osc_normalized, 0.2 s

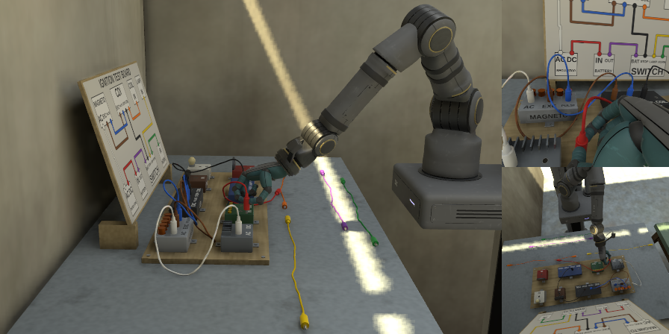R 556 198 82, 33 55 -77, 86 -50 1, 3, tips 15 27 91, 15 48 92, 5 38 53. Base. Camera 536 1353 470, 1 -97 -26, -100 -1 1

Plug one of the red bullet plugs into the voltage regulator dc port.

[0.013, 0.034, -0.001, 0.000, 0.000, 0.000, 1.00, 0.000, 0.000, 0.000, 0.000, 0.000, 0.000, 0.000, 0.000, 0.000, 0.000, 0.000, 0.000]
